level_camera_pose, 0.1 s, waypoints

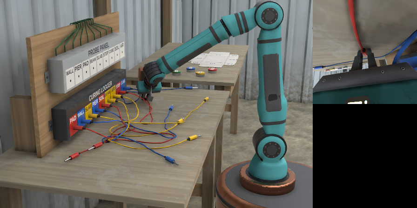R -60 622 2108, -20 72 67, -96 0 -29, 15. Camera 637, 0 30 95, 100 1 0
R485655777480572567404500471015

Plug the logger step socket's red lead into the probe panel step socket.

R485654777479572566405500470007
